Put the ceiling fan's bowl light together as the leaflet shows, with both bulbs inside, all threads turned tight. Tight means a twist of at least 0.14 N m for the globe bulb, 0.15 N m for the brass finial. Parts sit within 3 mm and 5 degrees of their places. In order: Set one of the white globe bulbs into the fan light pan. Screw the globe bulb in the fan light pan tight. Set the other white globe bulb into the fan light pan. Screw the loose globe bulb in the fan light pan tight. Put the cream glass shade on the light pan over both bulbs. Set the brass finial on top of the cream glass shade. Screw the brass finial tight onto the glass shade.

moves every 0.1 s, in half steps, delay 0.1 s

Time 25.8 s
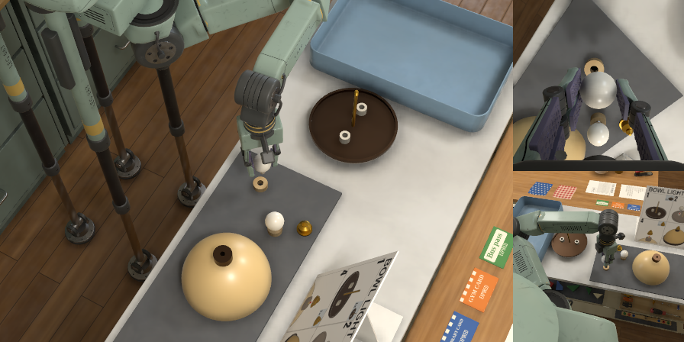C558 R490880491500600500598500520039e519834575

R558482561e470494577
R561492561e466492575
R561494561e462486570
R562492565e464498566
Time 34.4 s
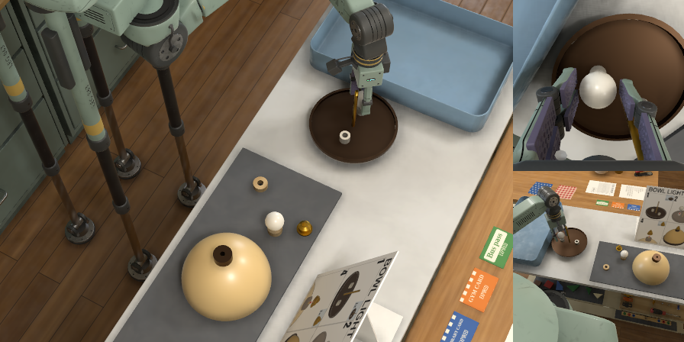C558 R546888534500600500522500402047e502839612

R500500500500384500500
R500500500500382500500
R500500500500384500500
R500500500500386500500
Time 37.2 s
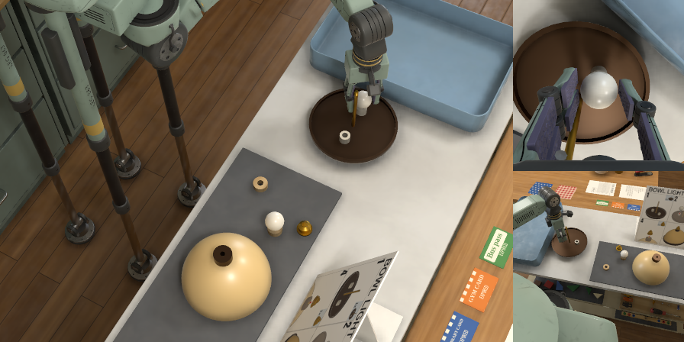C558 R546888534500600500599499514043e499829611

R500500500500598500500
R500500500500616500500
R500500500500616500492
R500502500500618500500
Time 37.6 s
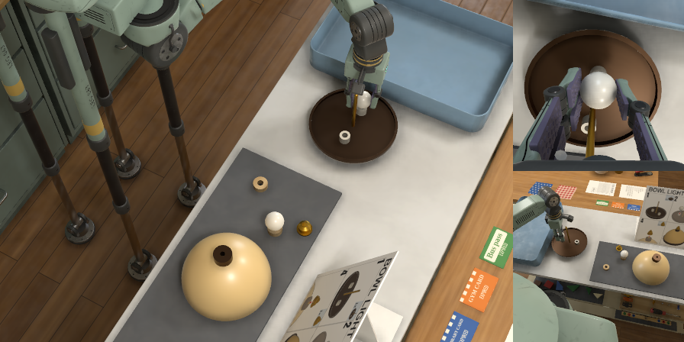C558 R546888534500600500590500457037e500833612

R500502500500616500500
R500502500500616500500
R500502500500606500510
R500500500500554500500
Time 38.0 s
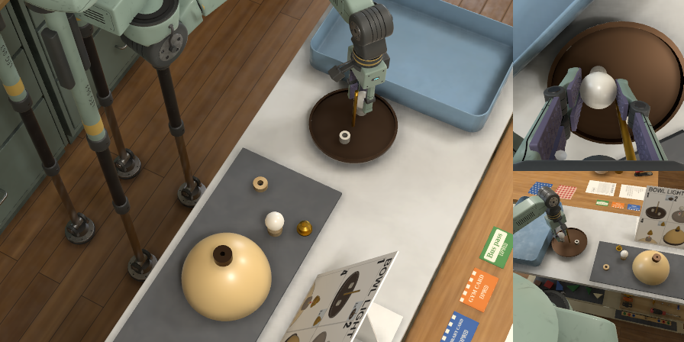C558 R546888534500600500527500404037e501839612

R500500500500496500500
R500500500500438500500
R500500500500402500500
R500500500500386500500
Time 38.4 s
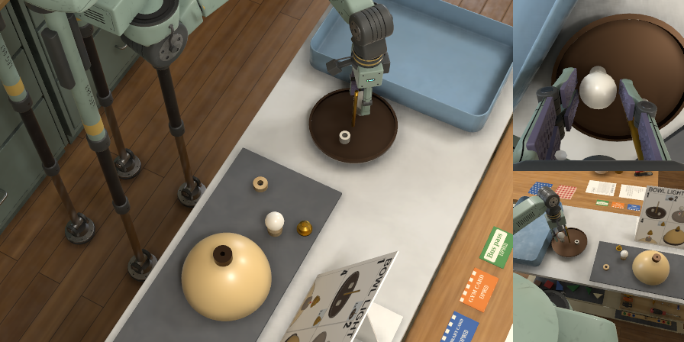C558 R546888534500600500521500402047e501839612

R500500500500384500500
R500500500500386500500
R500500500500386500500
R500500500500384500500
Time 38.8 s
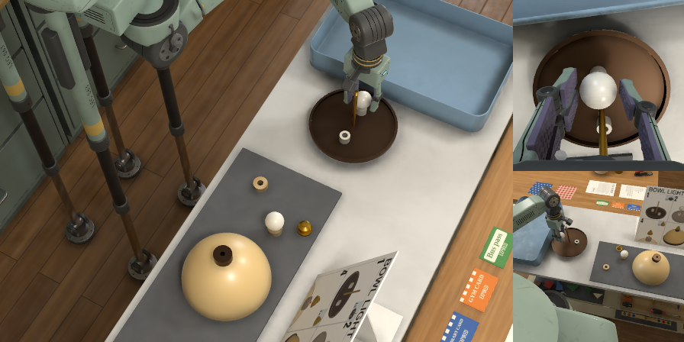C558 R546888534500600500586500449047e500834612

R500500500499392498500
R500500500499428498500
R500498500498474501500
R500500500
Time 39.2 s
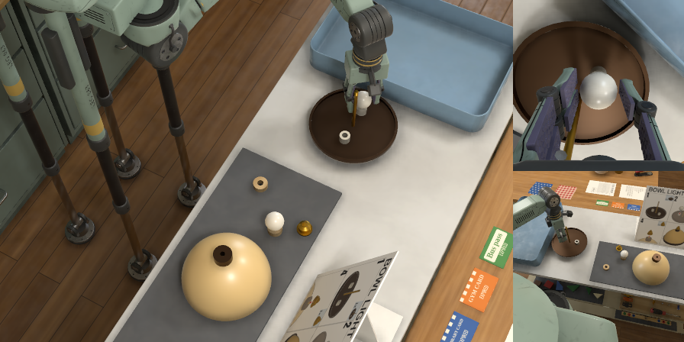C558 R546888534501600500598499518047e499829611

hold
R500500500500504500484
R500498500500514500500
R500498500500532500500
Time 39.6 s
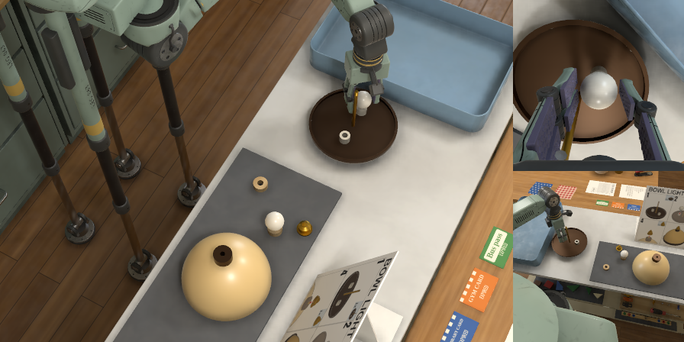C558 R546888534500600500598500519047e499829611

R500498500500568500500
R500498500500598500500
R500500500500612500500
R500500500500614500491
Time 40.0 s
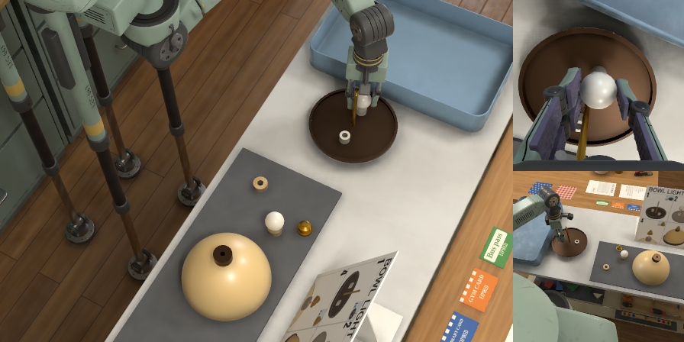C558 R546888534500600500597500475037e500832612

R500500500500616500500
R500500500500618500500
R500500500500618500500
R500500500500606500510
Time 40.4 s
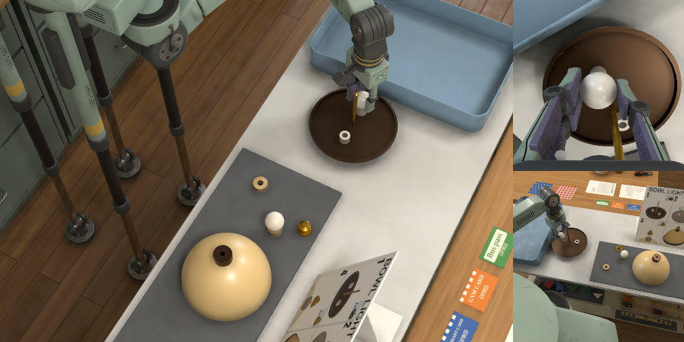C558 R546888534500600500547500412037e501837612

R500500500500556500500
R500500500500496500500
R500500500500438500500
R500500500500402500500
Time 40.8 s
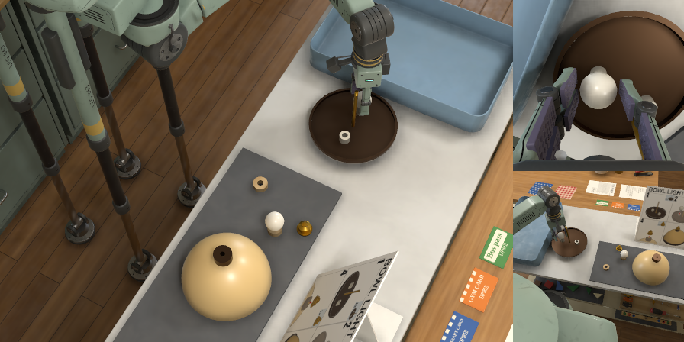C558 R546888534500600500504500400047e502840612

R500500500500386500500
R500500500500384500500
R500500500500382500500
R500500500499386498500
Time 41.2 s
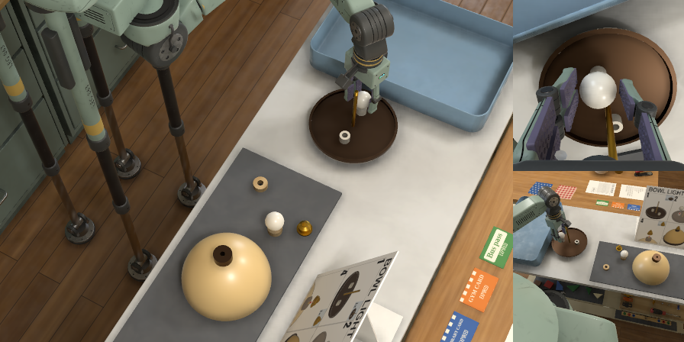C558 R546888534500600500574500433047e501835612

R500498500499386498500
R500498500500394500484
R500500500500442500500
R499500498500506500500
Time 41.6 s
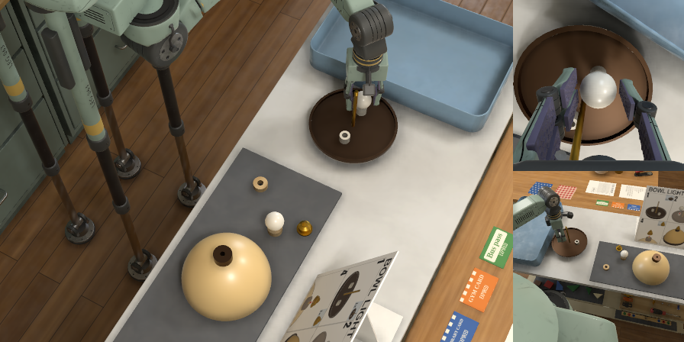C558 R546888534500600500600500507046e499830611

R500500500500564500500
R500500500500594500500
R500500500500582500500
R500500500500556500491
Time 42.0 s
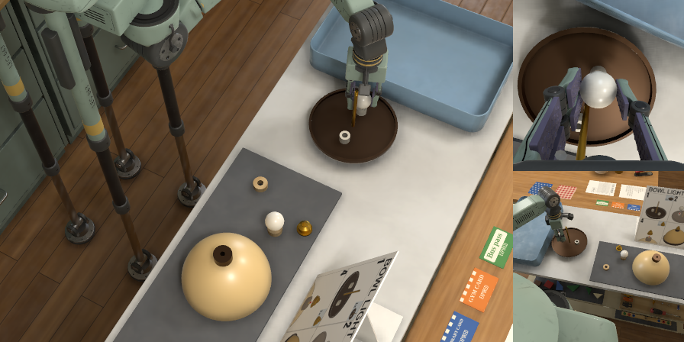C558 R546888534500600500599500485037e500832612

R500500500500542500500
R500500500500540500500
R500500500500538500500
R500500500500542500500
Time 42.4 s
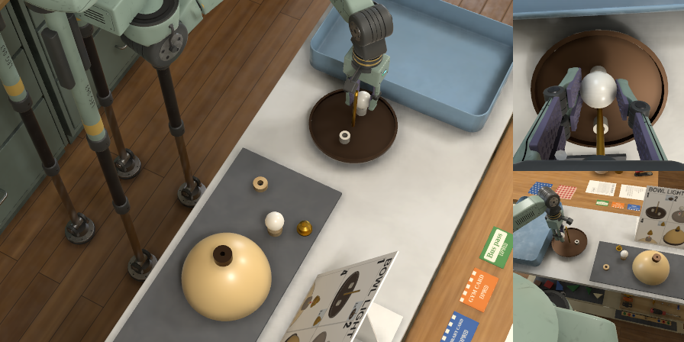C558 R546888534500600500582500443037e500834612

R500500500500568500500
R500500500500598500500
R500500500500612500500
R500500500500608500510
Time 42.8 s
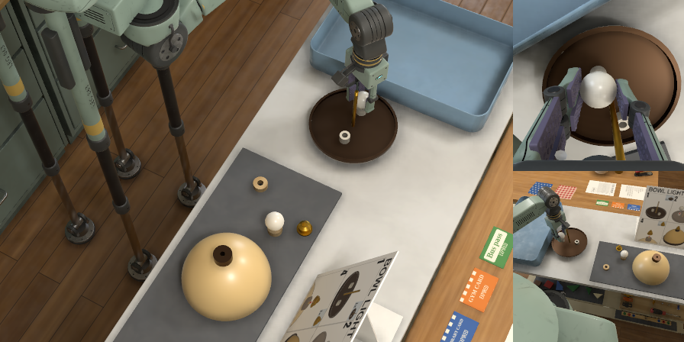C558 R546888534500600500547500412037e501837612

R502500499500564500500
R500500500500518500500
R500502500500494500500
R500500500500488500500
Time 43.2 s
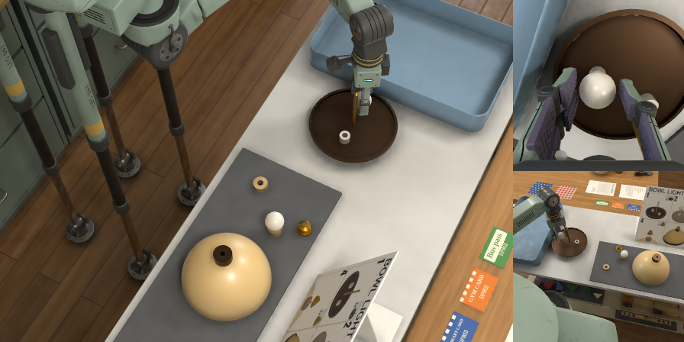C558 R546888534500600499500499400047e502840612

R500500500500488500500
R500500500500480500500
R500500500500446500500
R500500500500408500500
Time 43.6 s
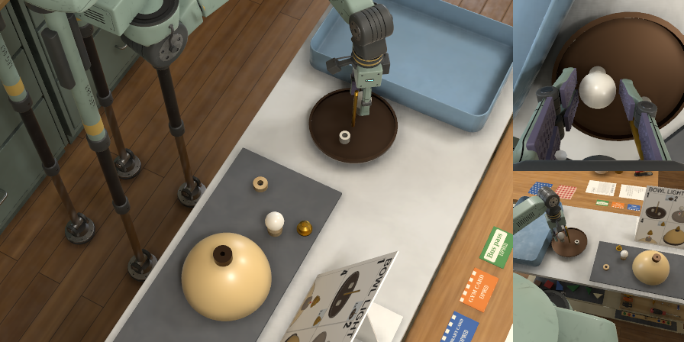C558 R546888534500600499510499401047e502840612

R500500500500386500500
R500500500500384500500
R500500500500386500500
R500500500500386500500
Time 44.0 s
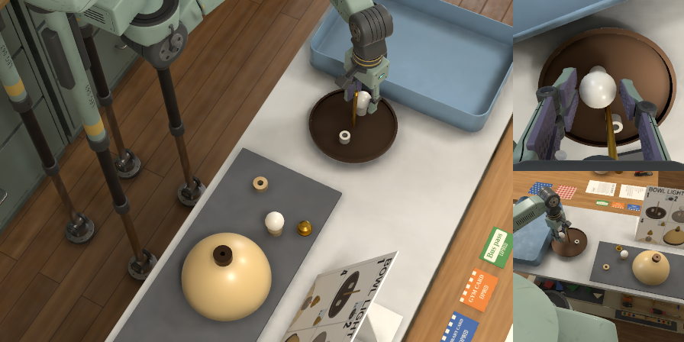C558 R546888534501600500574500433047e501835612

R500500500498384501500
R500500500498392501484
R500500503500446500500
R500498500500506500500
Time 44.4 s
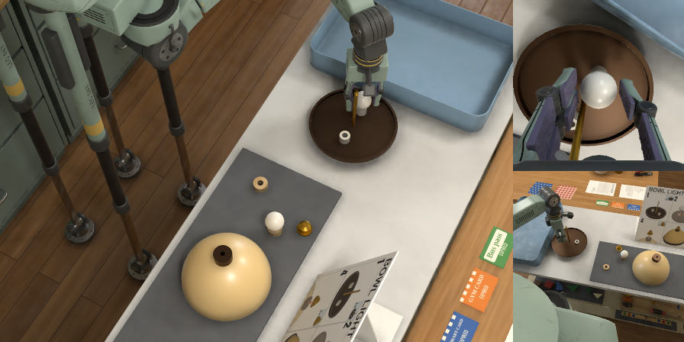C558 R546889534500600500600500507046e500830611

R500500500500562500500
R500500500500598500500
R500500500500612500500
R500500500500614500492
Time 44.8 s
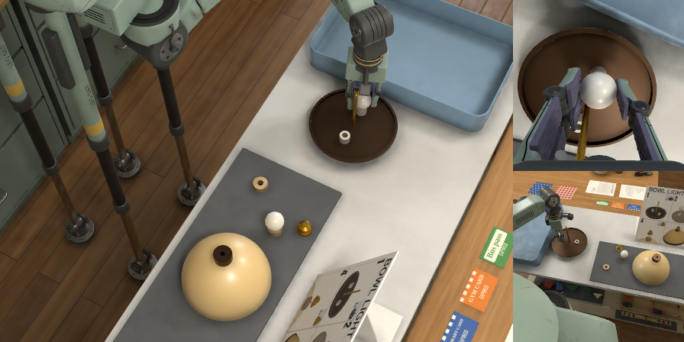C558 R546888534500600500597500475037e500832612

R500500500500618500500
R500500500500616500500
R500500500500618500500
R500500500500606500510
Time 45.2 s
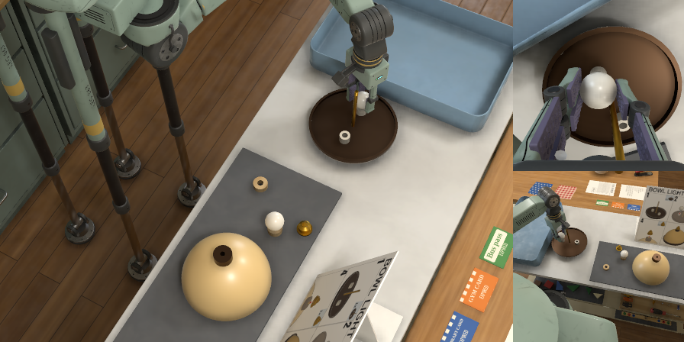C558 R546889534500600500547500412037e501837612

R500500500500556500500
R500500500500494500500
R500500500500438500500
R500500500500402500500
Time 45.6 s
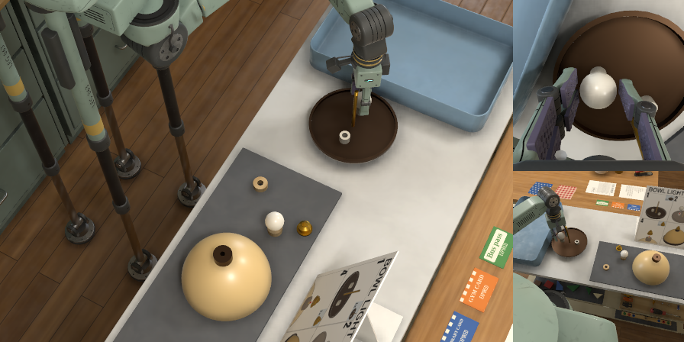C558 R546889534500600500507500400047e502840612

R500500500500386500500
R500500500500382500500
R500500500500382500500e494484502
R500500500500384500500
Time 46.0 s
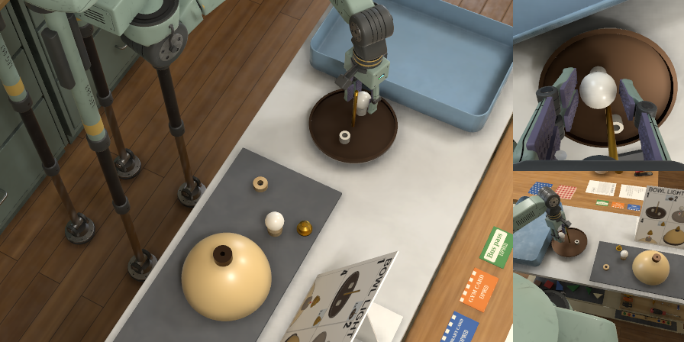C558 R546889534500600500574500433047e501835612

R500500500500382500500
R500498500499392498484
R500500500499444498500
R500500500500506500500
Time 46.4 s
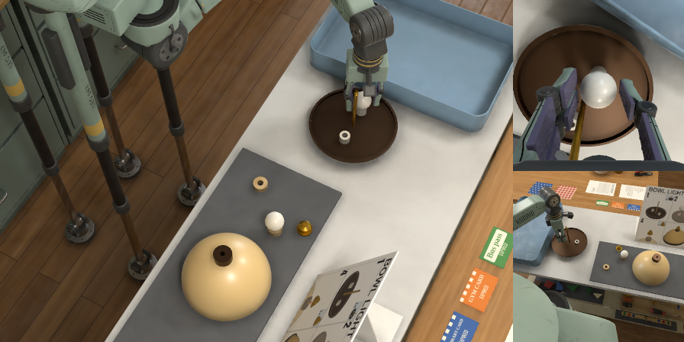C558 R546889534500600500600500507046e500831611

R500502500500564500500
R500500500500598500500
R500502500500612500500
R500502500500616500491
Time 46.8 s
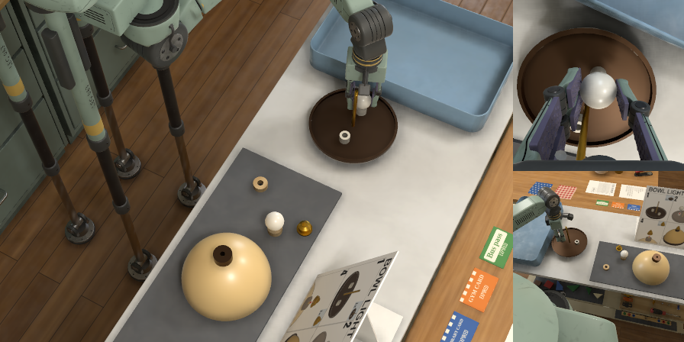C558 R546889534501600500597499476037e500833612

R500502500500616500500
R500502500501616502500
R500502500501618502500
R500502500500608500510
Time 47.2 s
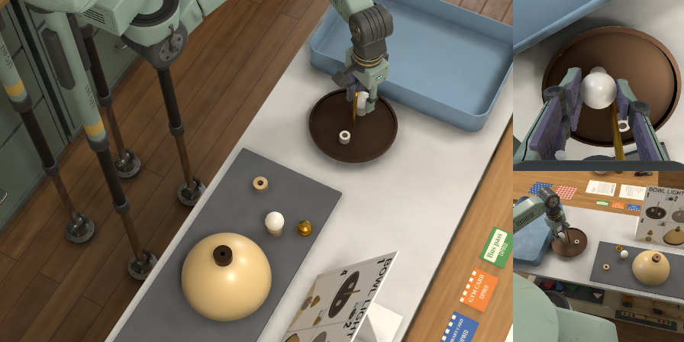C558 R546889534500600500547500412037e501838612

R500502500500556500500
R500500500500492500500
R500500500501438502500
R500500500501402502500
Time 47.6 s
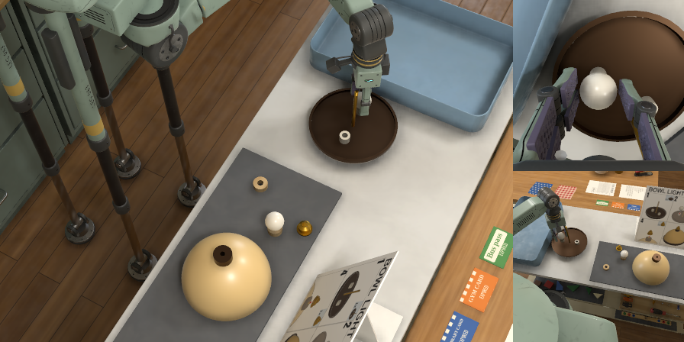C558 R546889534500600499508499400047e502841612

R500500500500386500500
R500498500500386500500
R500500500500382500500
R500500500500382500500
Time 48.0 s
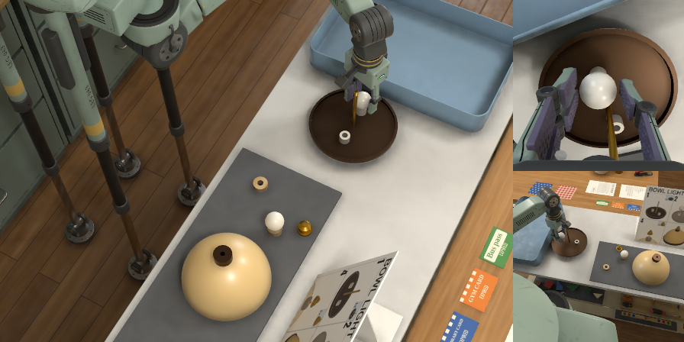C558 R546889534500600500573500432047e501836612

R500500500500386500500
R500498500500394500500
R500500500500430500500
R500500500499470498500
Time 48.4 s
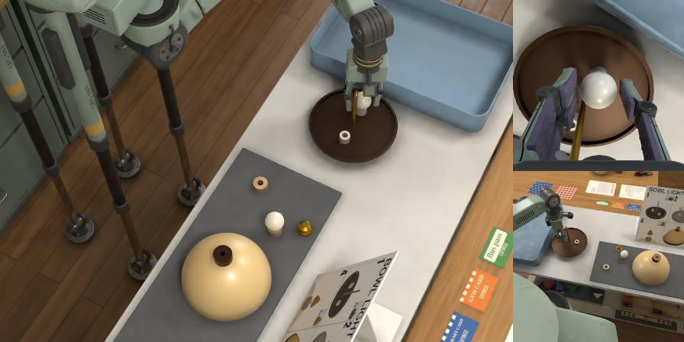C558 R546889534500600500600500507047e500831611

hold
hold
R500498500500516500484
R500498500500536500500
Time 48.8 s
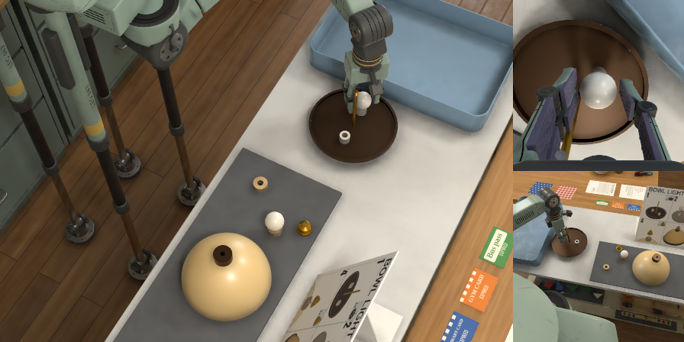C558 R546889534501600500598499520047e499830612

R500498500500568500500
R500500500500598500500
R500500500500614500500
R500500500500616500500
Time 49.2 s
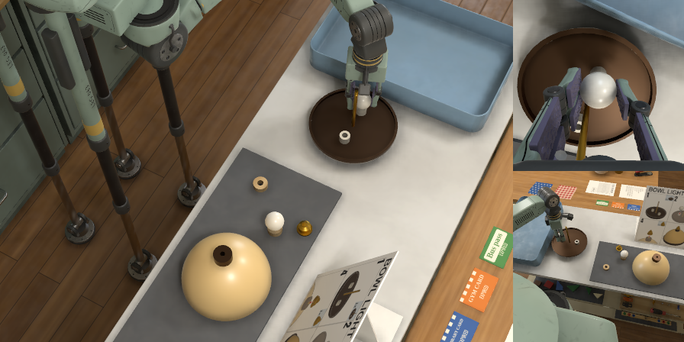C558 R546888534500600500597499475038e500833612

R500500500502618499491
R500500500502616499500
R500500500500616500500
R500500500500604500510
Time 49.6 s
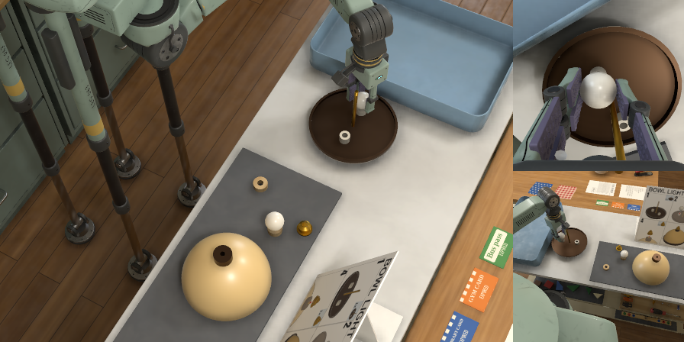C558 R546889534501600500546500411037e501838612

R500500500500556500500
R500500500500494500500
R500500500500438500500
R500500500500402500500
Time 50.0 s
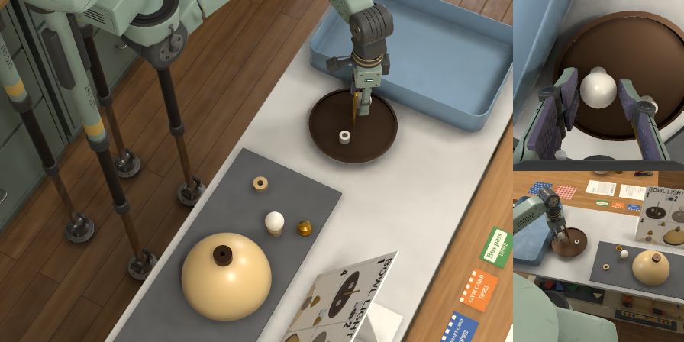C558 R546889534500600500507500400047e502840612

R500500500500386500500
R500500500500384500500
R500500500500382500500
R500500500498384501500
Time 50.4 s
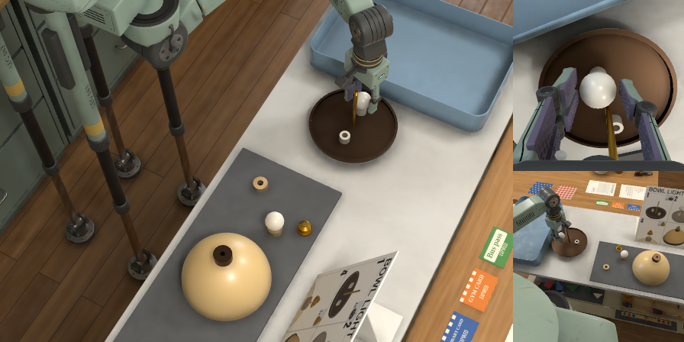C558 R546889534500600500574500433047e501836612

R500500500498382501500
R500500500500396500484
R500500500500446500500
R500500500500506500500
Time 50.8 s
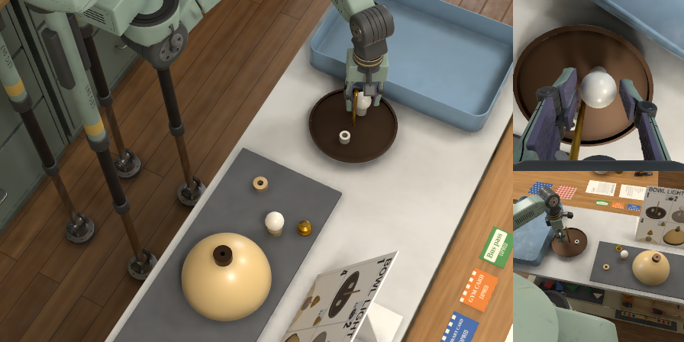C558 R546889534500600500600500507047e500831611

R500500500500562500500
R500500500500598500500
R500500500500612500500
R500500500500618500491
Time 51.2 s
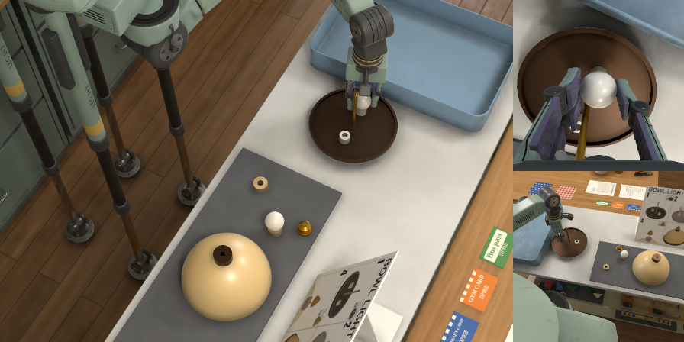C558 R546889534500600500599500486038e500833612

R500500500500616500500
R500500500500616500500
R500500500500618500500
R500500500500606500510
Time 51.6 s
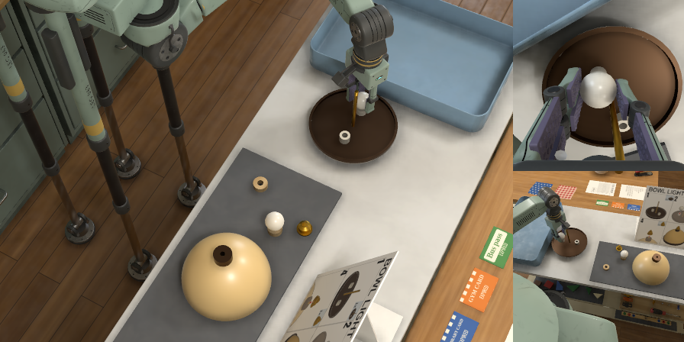C558 R546889534500600500547500412037e501838612

R500500500500556500500
R500500500500494500500
R500502500500438500500
R500502500500402500500
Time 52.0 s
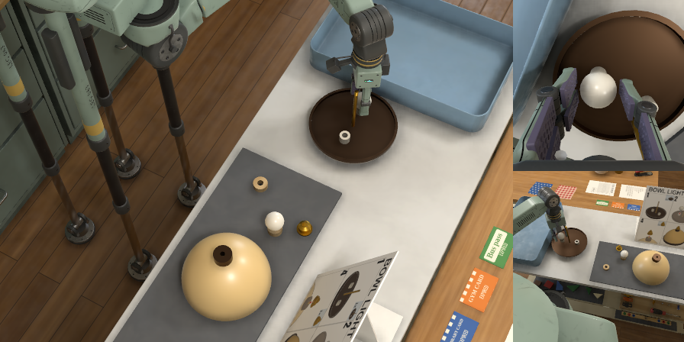C558 R546889534500600500507500400047e502840612

R500500500500384500500
R500498500500382500500
R500500500500382500500e496484501
R500500500499386498500
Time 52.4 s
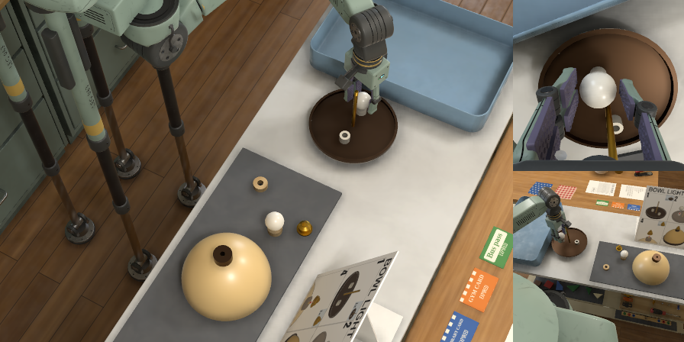C558 R546889534500600500574500433047e501836612

R500500500499386498500
R500500500500394500484
R500500500498446501500
R500500500500508500500
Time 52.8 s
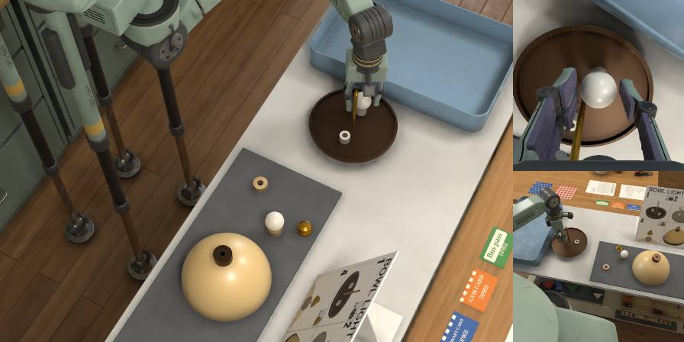C558 R546889534500600500600500508047e500832612

R500500500500562500500
R500500500500598500500
R500500500500612500500
R500500500500614500491
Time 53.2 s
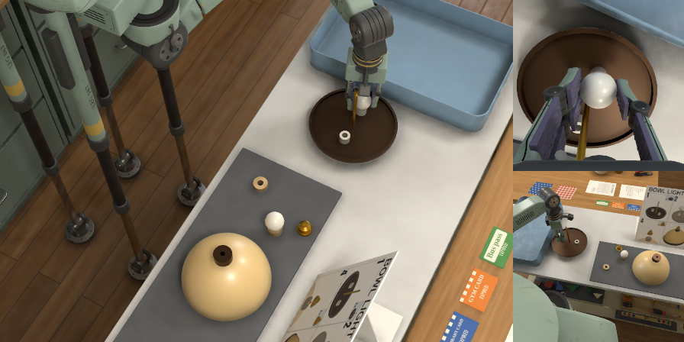C558 R546889534500600500597500475037e500834612

R500500500500618500500
R500500500500618500500
R500500500500614500500
R500500500500608500510
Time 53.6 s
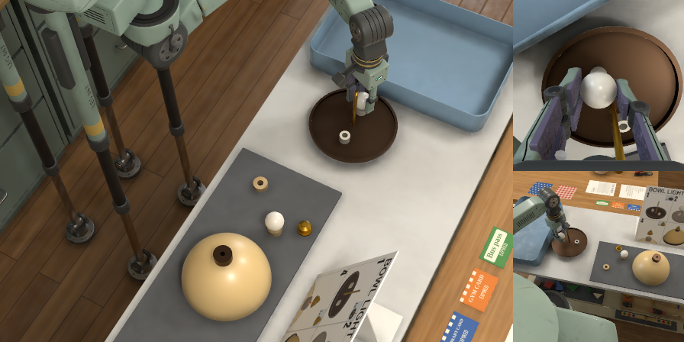C558 R546889534500600500547500412037e501839612

R500500500500554500500
R500500500500494500500
R500500500500438500500
R500500500500402500500
